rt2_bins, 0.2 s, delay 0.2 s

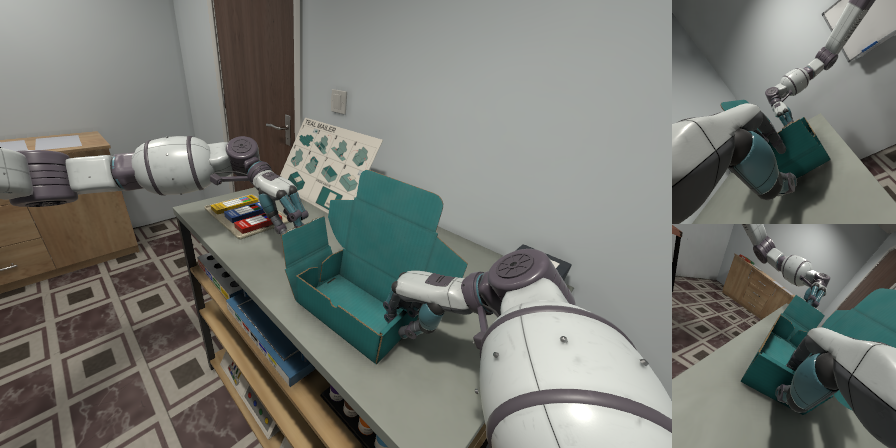R 749 -158 51, 0 23 -97, -6 97 23, 0, tips 21 48 152, 24 73 154, 9 56 79. L 722 162 120, 5 -51 -86, -8 85 -51, 23, tips 21 -28 153, 22 -88 155, 9 -55 93. Base. Camera 347 -378 509, 61 63 -48, 74 -67 5

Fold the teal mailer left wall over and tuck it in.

0 128 128 128 128 128 128 255 128 128 128 128 128 128 128 128 128 131 100 119 128 128 128 204 128 128 128 128 128 128 128 128 128 128 128 128
